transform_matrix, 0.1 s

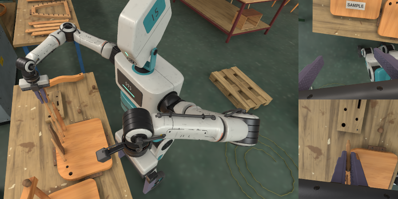R 477 -373 265, -1 -1 -100, -96 28 0, 10. L 355 335 518, 0 0 -100, 0 -100 0, 128. Base. Camera 498 508 1111, -47 -48 -74, -78 62 9
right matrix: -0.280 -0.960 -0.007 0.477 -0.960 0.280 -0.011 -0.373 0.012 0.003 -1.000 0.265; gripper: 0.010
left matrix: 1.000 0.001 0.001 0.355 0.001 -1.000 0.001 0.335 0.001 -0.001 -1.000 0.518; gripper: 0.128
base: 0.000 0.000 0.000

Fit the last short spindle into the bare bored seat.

right matrix: -0.279 -0.960 -0.001 0.497 -0.960 0.279 -0.006 -0.324 0.006 0.000 -1.000 0.265; gripper: 0.000
left matrix: 1.000 0.001 0.001 0.355 0.001 -1.000 0.000 0.336 0.001 0.000 -1.000 0.519
